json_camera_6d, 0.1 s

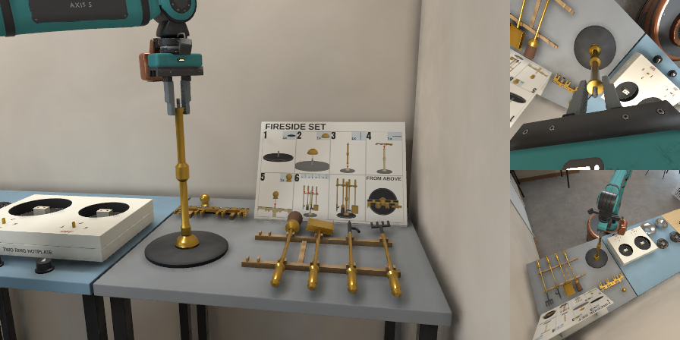R -171 -136 972, 2 97 23, -79 16 -59, 26. Base. Camera 425, -2 -97 -23
{"arm": {"position": [-0.171, -0.136, 0.972], "rotation": [0.614, 0.165, -0.772, -0.789, 0.156, -0.595], "gripper": 0.026}, "base": [0.000, 0.000, 0.000]}

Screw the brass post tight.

{"arm": {"position": [-0.171, -0.136, 0.971], "rotation": [0.068, 0.223, -0.972, -0.997, 0.035, -0.062], "gripper": 0.021}, "base": [0.000, 0.000, 0.000]}
